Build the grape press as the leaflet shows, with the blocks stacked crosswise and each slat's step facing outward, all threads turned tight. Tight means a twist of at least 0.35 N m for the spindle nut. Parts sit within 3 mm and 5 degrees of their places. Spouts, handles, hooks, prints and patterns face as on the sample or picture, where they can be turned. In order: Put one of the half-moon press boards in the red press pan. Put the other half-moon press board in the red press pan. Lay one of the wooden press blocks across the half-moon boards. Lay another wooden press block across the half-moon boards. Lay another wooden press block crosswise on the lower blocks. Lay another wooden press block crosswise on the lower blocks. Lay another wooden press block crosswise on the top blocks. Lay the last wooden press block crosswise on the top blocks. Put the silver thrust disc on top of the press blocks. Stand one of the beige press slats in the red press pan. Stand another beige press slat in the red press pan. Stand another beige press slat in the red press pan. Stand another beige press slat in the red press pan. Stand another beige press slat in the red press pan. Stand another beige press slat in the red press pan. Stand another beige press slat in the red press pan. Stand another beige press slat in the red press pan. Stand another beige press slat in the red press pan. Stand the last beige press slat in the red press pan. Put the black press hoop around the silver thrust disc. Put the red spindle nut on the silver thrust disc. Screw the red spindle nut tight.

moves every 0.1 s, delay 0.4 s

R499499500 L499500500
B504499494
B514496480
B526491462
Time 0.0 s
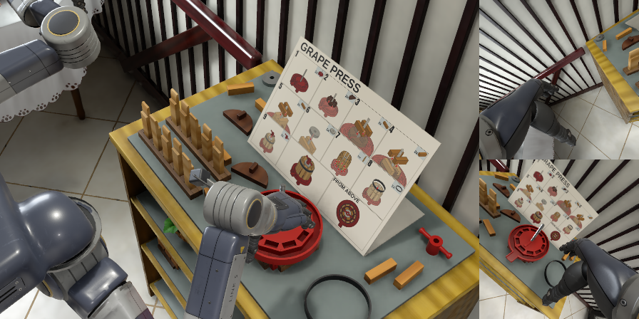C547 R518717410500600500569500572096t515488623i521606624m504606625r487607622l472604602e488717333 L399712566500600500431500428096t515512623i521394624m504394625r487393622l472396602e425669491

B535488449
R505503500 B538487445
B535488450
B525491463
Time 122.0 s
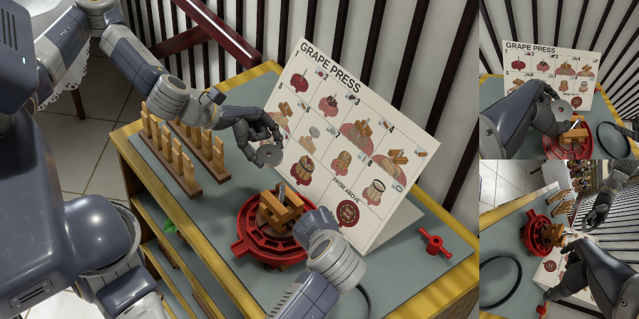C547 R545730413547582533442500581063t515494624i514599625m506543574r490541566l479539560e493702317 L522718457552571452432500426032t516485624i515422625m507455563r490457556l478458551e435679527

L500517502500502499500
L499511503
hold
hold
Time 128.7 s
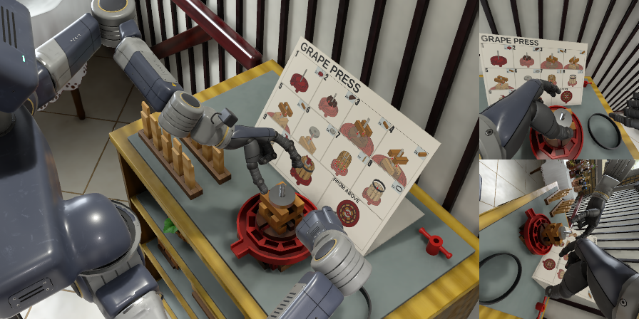C547 R547726409547582533442500581044t515506625i515586625m506543574r490541566l479539560e493700317 L523725454546575451427500432074t515496624i524407626m506406625r490460566l479461559e437681526

R523489465t500502500e504493501 L478507529513504511500t500498500i500511500m500511500e484480503
R521490469i500497500l500500499e505492502 L478507529513504511500t500499500i500505500m500505500e486481501
R518493473t500500499i500499500l500499500e506493503 L478508529513504511500m500501500e487484501
R513498479t500501500 L478508529513504511500t501493499i500503499m500502499r500500499l500500499e489488501
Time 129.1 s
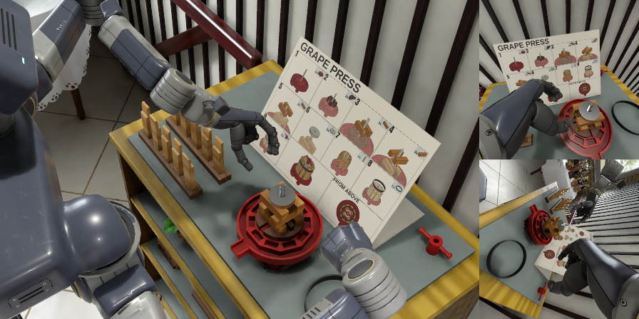C547 R557720394547582534442500581032t515514625i515578625m506543574r490541566l479539560e492697315 L513727468530588464423500436044t515480624i524421626m506421625r490460566l479461559e428670530

R508504487i500501500 L478509529514504510500t501500500i500502500m500501500r500499500l501500500e489499504
R503505493 L479510529513503509500t500495499i500505499m500504499r500500499l500500499e490504505
L480511527511503508500t500502500i500501500m500501500r500500501l500500501e490506505
R499499500 L483511521509502506500i500499500e492512507
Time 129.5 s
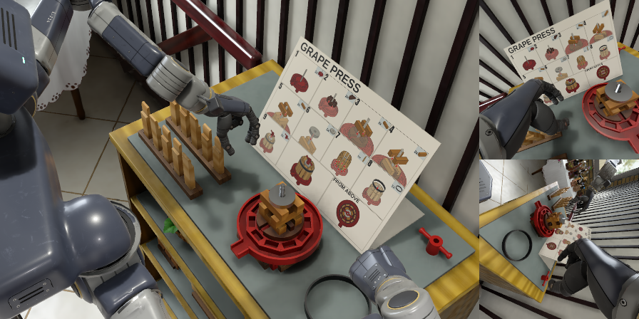C547 R566717382547582534442500581030t515515624i515576625m506543574r490541566l479539560e493695316 L503731482513597481420500440036t515478624i524427625m506427625r490460566l478461559e421663531

L488512514505501504500e495515506
L494509507
L497504502501500500500
hold
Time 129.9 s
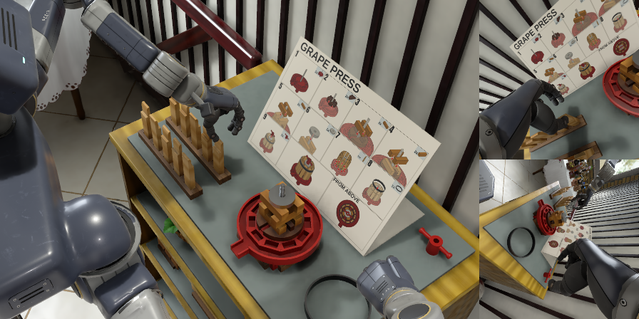C547 R567719380547582533442500581029t515516625i515577625m506543574r490541566l479539560e493695316 L496735493502600497417500444031t515476624i524430625m506430625r490460566l478461559e418664533

hold
L499509500500499500500t500499500i500501500m500501500
L499517501t500496500i500504500m500504500
L499518501499499500500
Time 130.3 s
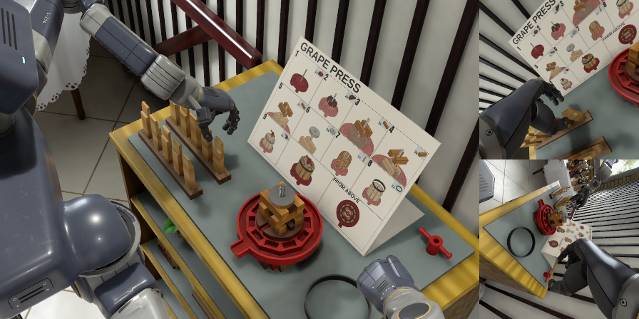C547 R567719380547582533442500581029t515516625i515577625m506543574r490541566l479539560e494695316 L493739495500600500417500444034t515478624i524429625m506429625r490460567l478461560e416668534

L499514500t500496500i500505500m500504500
L498508500500499499500t500497500i500505500m500504500
Lt499497500i500505500m500504500
Lt499497500i500505500m500504500
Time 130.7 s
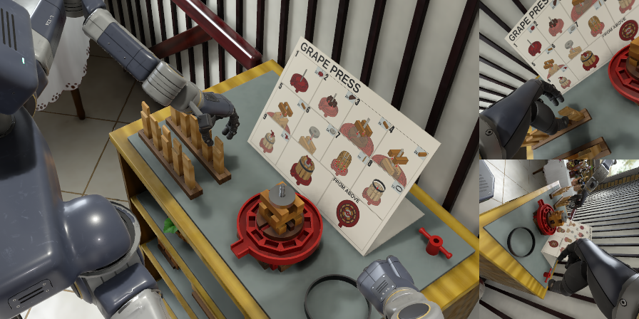C547 R567719380547582533442500581029t515516625i515577625m506543574r490541566l479539560e494695316 L493743495500600500418500443029t515476624i524431625m506432625r490460567l478461560e417670534

Lt500497500i500505500m500504500
Lt500497500i500505500m500504500
Lt500497500i500505500m500504500
Lt500496500i500505500m500504500
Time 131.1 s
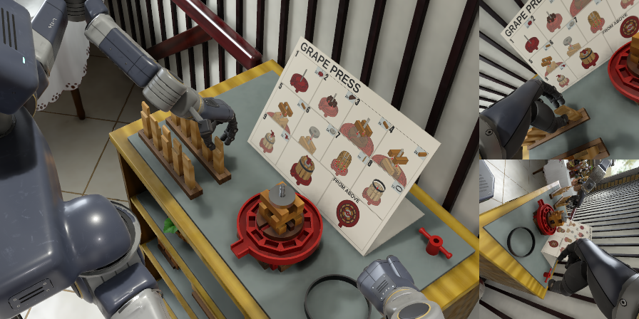C547 R567719380547582533442500581029t515516625i515577625m506543574r490541566l479539560e494695316 L493746495500600500418500443019t515471624i524438625m506437625r490460567l478461560e418673535

Lt500496500i500505500m500504500
Lt500496500i500505500m500504500
L499498500t500496500m500504500
L499491500t500501500i500500499m500505500e499491499
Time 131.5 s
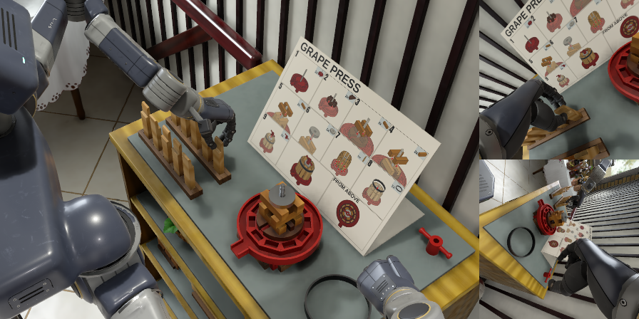C547 R567719380547582533442500581029t515516625i515577625m506543574r490541566l479539560e494695316 L493746495500600500418500443009t515467624i524444626m506442625r490460567l478461560e418673535

L499484499t501493498i499504498m500502499r500500499l501500499
L500479494500502500500t502481493i498509496m500506496r500500497l501500498
L502478486500504500500t503471488i496514495m499510494l501500497
L505481474500509500500t503471487i496515494m499512493r500500497
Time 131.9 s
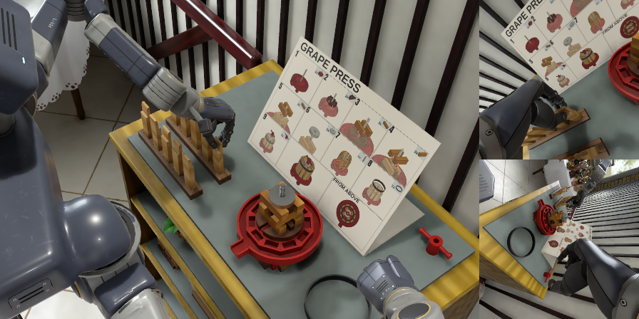C547 R567719380547582533442500581029t515516625i515577625m506543574r490541566l479539560e494695316 L493746495500600500418500443005t515466625i524447626m506445626r490460567l478461560e418673535

L508486464500514500500i496516493r500500497l501500497e519492490
L510490459500517500500m499513493r500500497
L510491460500517500500r500500497l500500498
L509492460500517500500i494514494m498514492r500500497l500500498
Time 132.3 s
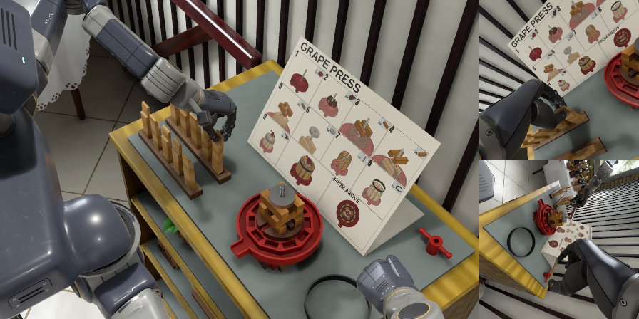C547 R567719380547582533442500581029t515516625i515577625m506543574r490541566l479539560e494695316 L495737491500600500416500446002t515464624i523447626m506446625r490460564l479461557e418668534

L509493461500517500500e521500489
L510494461499517500500t505472488r500499497l500499498e522499486
L513493462499517500500i497516493e522501485
L515495466500515500500e522504485
